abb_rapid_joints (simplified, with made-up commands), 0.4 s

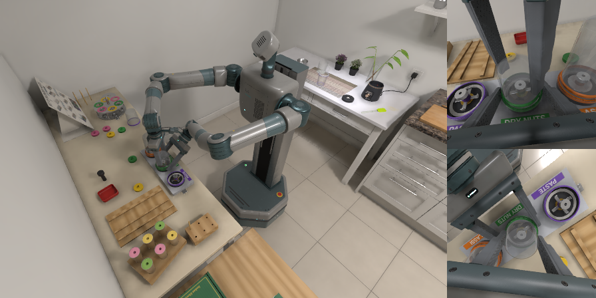R joints 91 30 -90 90 -89 90 105, 658 -153 90, 0 0 -100, 71 71 0, 73. L joints 89 -7 -113 98 -146 89 -64, 655 -153 41, 82 0 -57, -1 -100 0, 92. Torso joints 675. Base. Camera 938 711 1048, -44 -53 -72, -77 64 0
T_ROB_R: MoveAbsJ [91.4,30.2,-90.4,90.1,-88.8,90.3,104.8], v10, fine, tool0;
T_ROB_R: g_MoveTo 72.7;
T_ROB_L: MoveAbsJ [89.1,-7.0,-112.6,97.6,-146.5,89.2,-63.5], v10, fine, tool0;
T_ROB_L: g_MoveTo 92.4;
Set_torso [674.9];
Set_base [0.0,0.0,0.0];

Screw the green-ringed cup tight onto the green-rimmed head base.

T_ROB_R: MoveAbsJ [91.1,30.2,-90.6,90.1,-89.0,89.8,125.3], v10, fine, tool0;
T_ROB_R: g_MoveTo 66.5;
T_ROB_L: MoveAbsJ [88.2,-6.9,-112.2,97.3,-147.2,89.5,-64.1], v10, fine, tool0;
T_ROB_L: g_MoveTo 82.5;
Set_torso [676.8];
